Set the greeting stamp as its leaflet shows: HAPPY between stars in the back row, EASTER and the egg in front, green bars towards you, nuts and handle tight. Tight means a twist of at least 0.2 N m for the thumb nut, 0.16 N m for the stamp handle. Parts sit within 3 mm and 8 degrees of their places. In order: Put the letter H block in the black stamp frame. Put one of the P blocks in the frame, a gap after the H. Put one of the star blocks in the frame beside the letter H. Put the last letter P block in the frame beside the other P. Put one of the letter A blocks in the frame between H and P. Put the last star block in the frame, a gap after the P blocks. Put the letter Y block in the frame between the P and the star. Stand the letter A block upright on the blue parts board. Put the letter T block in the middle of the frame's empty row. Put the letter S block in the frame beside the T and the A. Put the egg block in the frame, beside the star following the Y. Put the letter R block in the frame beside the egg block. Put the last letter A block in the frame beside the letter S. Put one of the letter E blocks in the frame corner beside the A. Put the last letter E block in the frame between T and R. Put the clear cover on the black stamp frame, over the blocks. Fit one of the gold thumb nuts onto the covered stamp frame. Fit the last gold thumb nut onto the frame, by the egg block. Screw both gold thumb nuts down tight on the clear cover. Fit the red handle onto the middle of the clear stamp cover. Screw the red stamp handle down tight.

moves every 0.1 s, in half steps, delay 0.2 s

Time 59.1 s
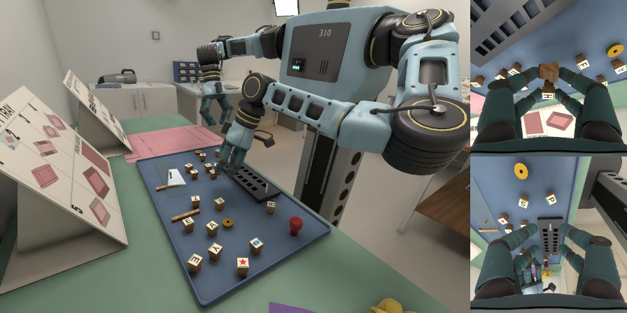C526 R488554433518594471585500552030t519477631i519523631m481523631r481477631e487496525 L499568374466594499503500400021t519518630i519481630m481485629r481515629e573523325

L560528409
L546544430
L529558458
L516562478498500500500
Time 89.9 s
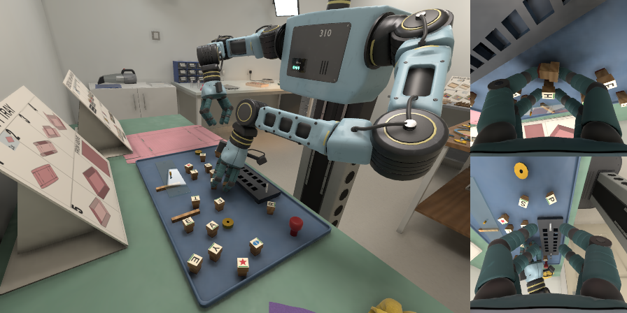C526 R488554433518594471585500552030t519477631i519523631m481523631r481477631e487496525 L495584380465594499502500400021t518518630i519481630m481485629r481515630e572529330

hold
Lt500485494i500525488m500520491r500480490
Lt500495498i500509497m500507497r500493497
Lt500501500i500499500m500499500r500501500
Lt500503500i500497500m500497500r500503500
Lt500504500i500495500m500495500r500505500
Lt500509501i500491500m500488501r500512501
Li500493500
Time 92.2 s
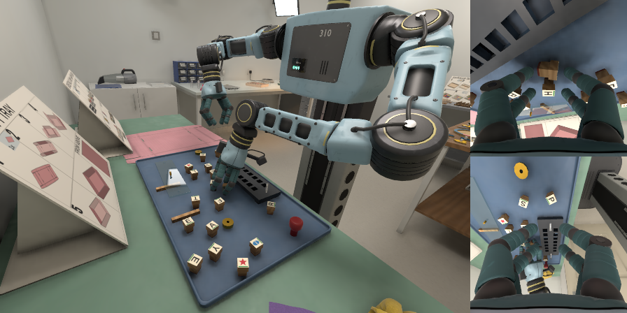C526 R488554433518594471585500552030t519477631i519523631m481523631r481477631e487496525 L495584380465594500502500400042t518529631i519471631m481472631r481529631e572529330

L502432500
L502438502e485476492
hold
L502484502
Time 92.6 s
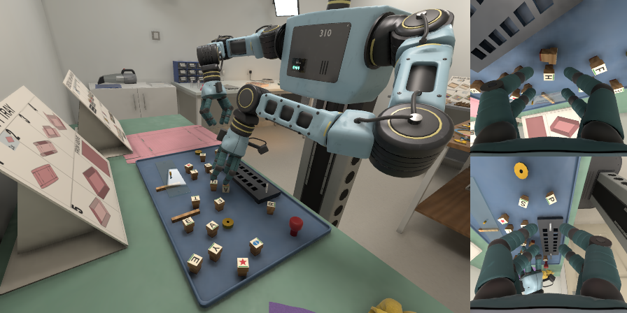C526 R488554433518594471585500552030t519477631i519523631m481523631r481477631e487496525 L495575380465594500502500400042t518529631i519471631m481472631r481529631e571527329

L502510500
L502526500
L502532500
L502530500
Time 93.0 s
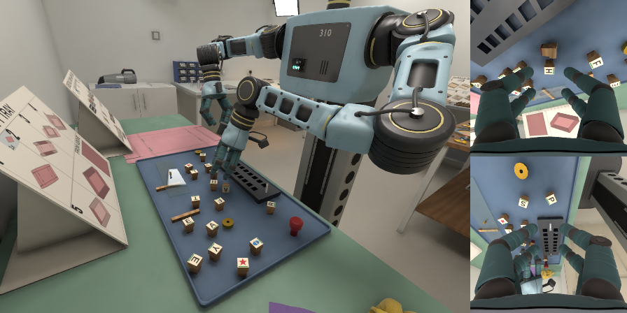C526 R488554433518594471585500552030t519477631i519523631m481523631r481477631e487496525 L495572380465594500502500400042t518529631i519471631m481472631r481529631e569525328

L502520500
hold
L502504500
hold
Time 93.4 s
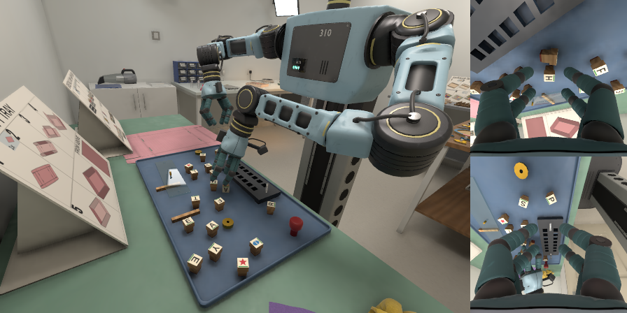C526 R488554433518594471585500552030t519477631i519523631m481523631r481477631e487496525 L495577380466594500502500400042t518529631i519471631m481472631r481529631e570526329

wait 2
L504506500
L504514500
L504524500
L504530500
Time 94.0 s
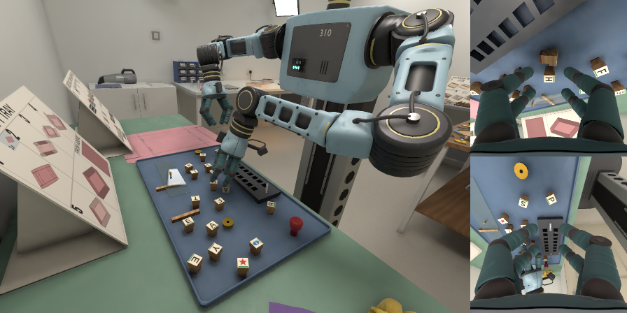C526 R488554433518594471585500552030t519477631i519523631m481523631r481477631e487496525 L495577380465594500502500400042t518529631i519471631m481472631r481529631e570527329

L502532500
L502528500
L502522500
L502516500
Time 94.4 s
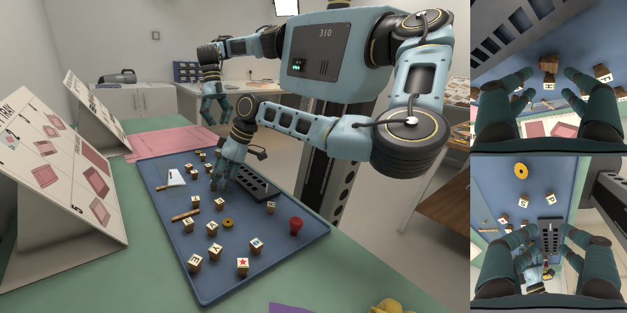C526 R488554433518594471585500552030t519477631i519523631m481523631r481477631e487496525 L495582380466594500502500400042t518529631i519471631m481472631r481529631e571528330

hold
L502506500
hold
hold
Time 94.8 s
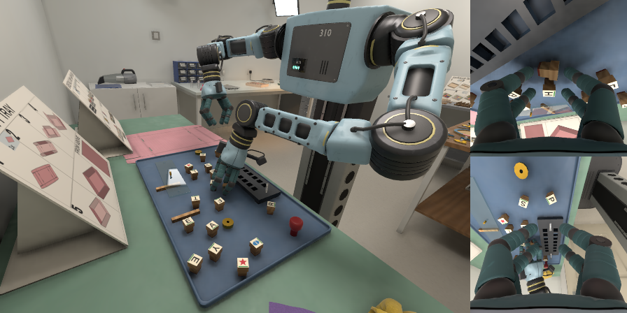C526 R488554433518594471585500552030t519477631i519523631m481523631r481477631e487496525 L495585380466594499502500400042t518529631i519471631m481472631r481529631e572529330

hold
Lt500494500i500505500m500505500r500494500
Lt500488500i500511500m500511500r500488500
Lt500491500i500508500m500508500r500492500
Lt500493498i500511497m500512497r500489497
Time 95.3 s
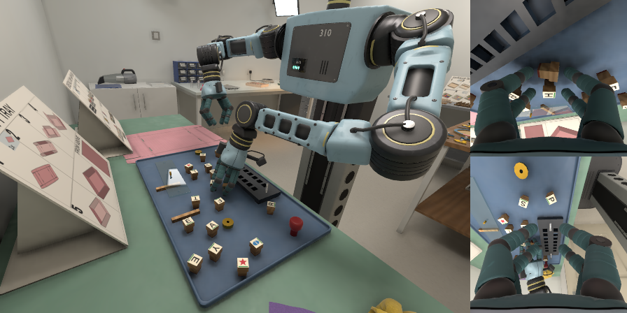C526 R488554433518594471585500552030t519477631i519523631m481523631r481477631e487496525 L495585380466594500502500400040t518528631i519472631m481472631r481528631e572529330

Lt500484494i500525490m500525490r500475490
Lt500477490i500534483m500532483r500468483
Lt500482493i500527489m500522490r500478490
Lt500483493i500525489m500521490
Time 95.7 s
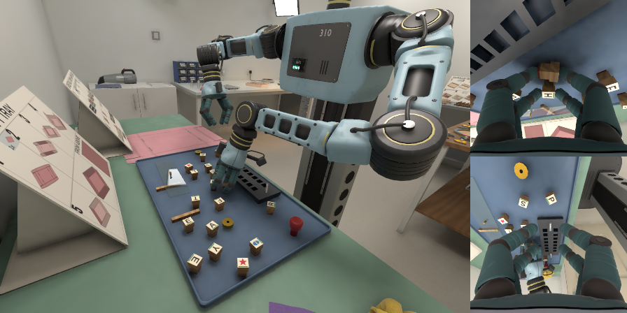C526 R488554433518594471585500552030t519477631i519523631m481523631r481477631e487496525 L495585380466594500502500400023t518519630i519480630m481484629r481516629e572529330

Lt500484494m500520491r500480491
Li500524490m500519491r500481491
Lt500485494
Li500523490m500518492r500481492
hold
Lr500482492
hold
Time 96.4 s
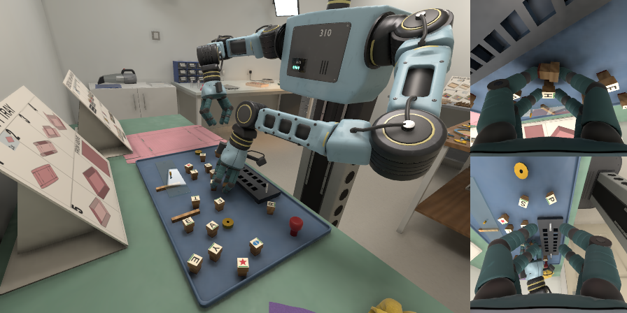C526 R488554433518594471585500552030t519477631i519523631m481523631r481477631e487496525 L495585380466594500502500400022t518519630i519480630m481485629r481515629e572529330

hold
L502498500
L502486500
L502468500
L504444500
L506426497
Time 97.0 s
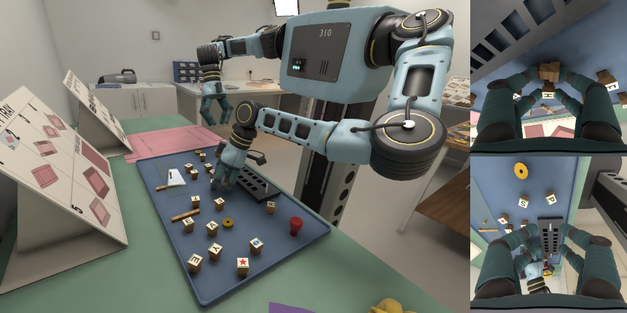C526 R488554433518594471585500552030t519477631i519523631m481523631r481477631e487496525 L495584380465594500502500400022t518519630i519480630m481485629r481516630e572529330

L512418484i500525489m500520491r500480490e499466474
L524420465t500482492i500528487m500523489r500477488
L543438437t500480491i500531485m500526487r500474486
L558458413t500479490i500532483m500527485r500473485
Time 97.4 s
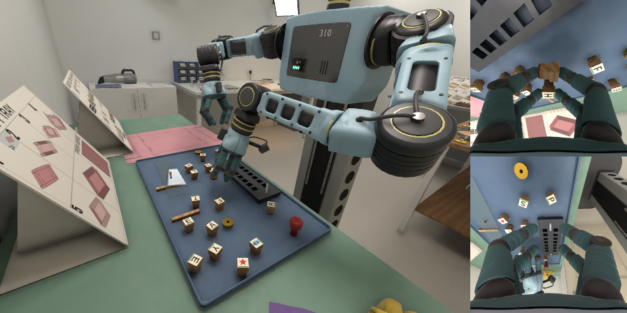C526 R488554433518594471585500552030t519477631i519523631m481523631r481477631e487496525 L496573379465594500502500400022t518519630i519481630m481485629r481515629e571526328

L568482395i500533483r500472485
L570504391m500527485
L560528409
L546546430t500481492i500530485m500525487r500475487
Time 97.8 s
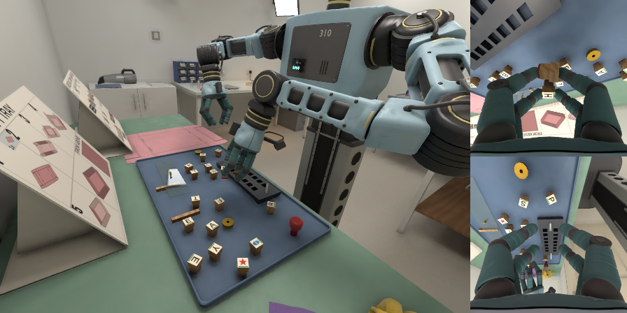C526 R488554433518594471585500552030t519477631i519523631m481523631r481477631e487496525 L504567366465594500502500400021t518518630i519481630m481485629r481515629e581520320

L527558459t500486495i500525489m500519491r500481491
L516562478498498498500
L507556493
L504544498t500484494i500526488m500521490r500479490
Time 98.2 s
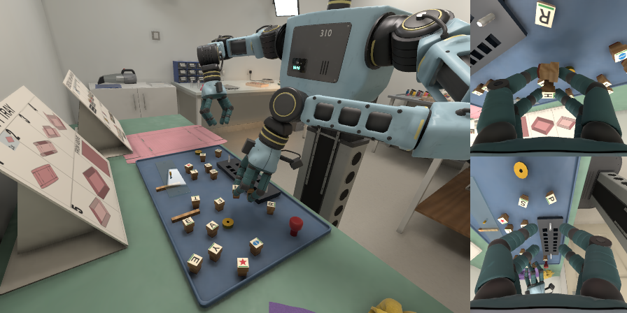C526 R489554433518594471585500552030t519477631i519523631m481523631r481477631e487496525 L511574355465594500502500400022t518519630i519480630m481485629r481515629e595517316

L504528500t500485494i500524489m500519491r500480491
hold
hold
hold
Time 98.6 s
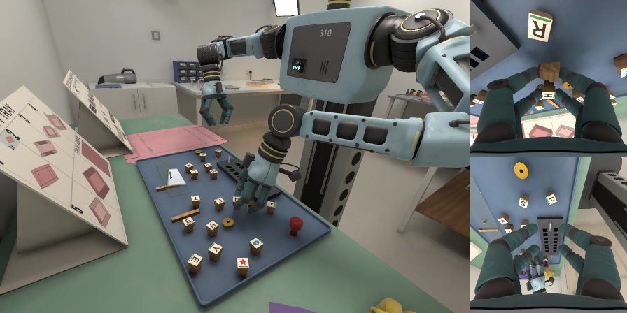C526 R489554433518594471585500552030t519477631i519523631m481523631r481477631e487496525 L511581355466594499502500400022t518519630i519480630m481485629r481515629e596519317

hold
L500504502
L500510502
L500514502
L502516500
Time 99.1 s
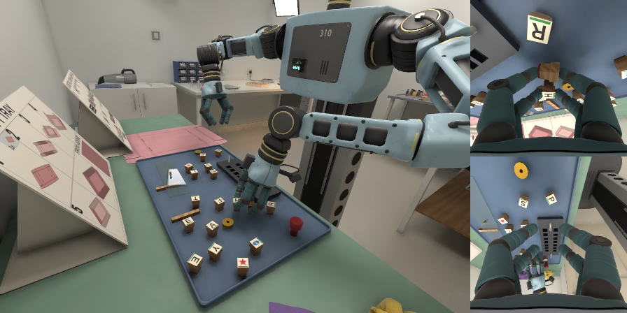C526 R489554433518594471585500552030t519477631i519523631m481523631r481477631e487496525 L511582355466594499503500400022t518519630i519480630m481485629r481515629e596520317

L502514500
L502510500
hold
hold
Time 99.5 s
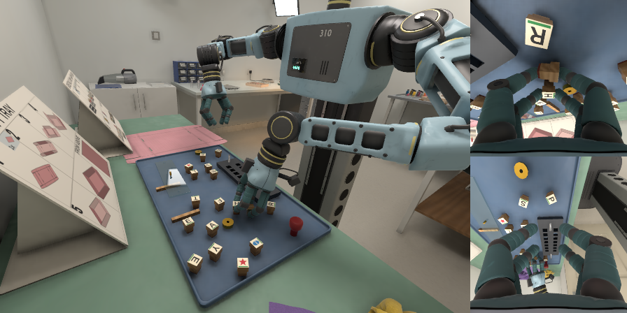C526 R489554433518594471585500552030t519477631i519523631m481523631r481477631e487496525 L511584355466594499503500400022t518519630i519480630m481485629r481515629e596521318

hold
L502500502
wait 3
Lt500489497i500519493m500515494r500485494
Lt500496499i500507498m500505498r500495498
Lt500501500i500499500m500499500r500501500
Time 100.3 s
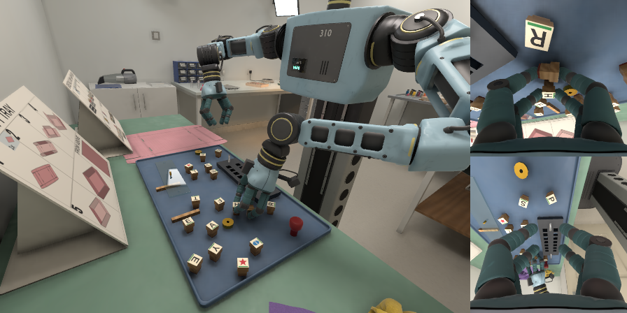C526 R489554433518594471585500552030t519477631i519523631m481523631r481477631e487496525 L511585355466594499503500400022t518519630i519480630m481485629r481515629e596521318

Lt500503500i500497500m500497500r500503500
Lt500505500i500495500m500495500r500505500
Lt500509500i500491500m500489501r500511501
Lt500507500i500493500m500489501
